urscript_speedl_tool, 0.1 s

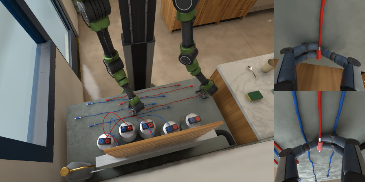R -77 1249 442, -16 98 -11, 26 -7 -96, 7, tips 0 -11 127, 12 12 130, -12 13 130. L 553 1250 596, 19 98 -2, -25 7 96, 7, tips 0 12 127, 12 -11 130, -12 -13 130. Base. Camera 1250, -3 89 46, 100 3 0

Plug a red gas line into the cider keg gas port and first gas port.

speedl(in_tool([0.000, 0.000, 0.000, 0.00, 0.00, 0.00]), a=5) # right
rq_move(255) # right
set_thumb([0.000, -0.020, 0.020]) # right
set_index([0.000, 0.018, 0.014]) # right
set_middle([0.000, 0.020, 0.015]) # right
speedl(in_tool([0.000, 0.000, 0.000, 0.00, 0.00, 0.00]), a=5) # left
rq_move(255) # left
set_thumb([0.000, 0.021, 0.021]) # left
set_index([0.000, -0.009, 0.010]) # left
set_middle([0.000, -0.012, 0.013]) # left
set_base([0.000, 0.000, 0.00])
